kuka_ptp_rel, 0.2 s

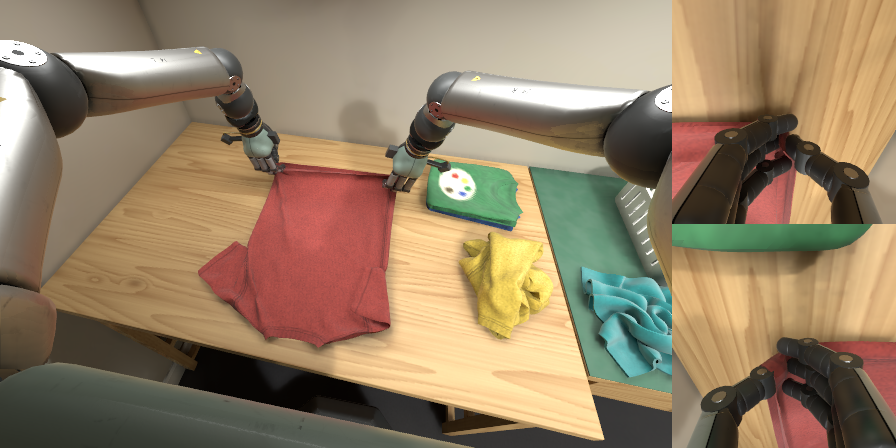R joints 98 10 -119 62 -51 15 -32, 718 -42 53, 24 20 -95, -97 0 -24, 0, tips 0 -5 143, 23 3 144, 0 10 147, -23 4 144. L joints 101 33 -122 65 -53 17 -53, 721 293 54, 24 -13 -96, 97 0 24, 0, tips 0 8 144, 23 3 144, 0 -9 149, -23 2 144. Torso joints 660. Base. Head 10 52. Camera 132 14 599, 60 11 -79, 17 -99 0

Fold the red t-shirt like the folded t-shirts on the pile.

R: PTP_REL {A1 0.14, A2 0.22, A3 0.10, A4 0.52, A5 -0.04, A6 -0.26, A7 0.17}
L: PTP_REL {A1 0.17, A2 0.26, A3 0.07, A4 0.50, A5 -0.04, A6 -0.24, A7 0.12}
SET_base({forward 27.8, left 0.0, turn_left 0.00})
